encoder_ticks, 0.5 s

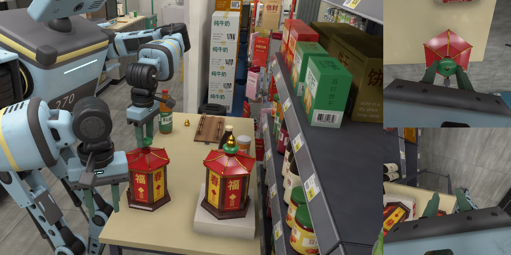R joints 106 68 -75 105 -90 99 90, 468 -393 241, 0 0 -100, -80 -60 0, 39. L joints 124 4 -99 98 101 -81 -93, 398 -56 222, 0 1 -100, -9 -100 -1, 43. Torso joints 442. Base. Camera 810 -840 701, -28 85 -44, 95 32 2
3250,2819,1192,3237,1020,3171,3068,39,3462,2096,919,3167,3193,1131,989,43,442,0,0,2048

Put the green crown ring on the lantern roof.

3250,2819,1192,3237,1020,3171,3068,39,3449,2095,909,3168,3178,1141,993,33,442,0,0,2048
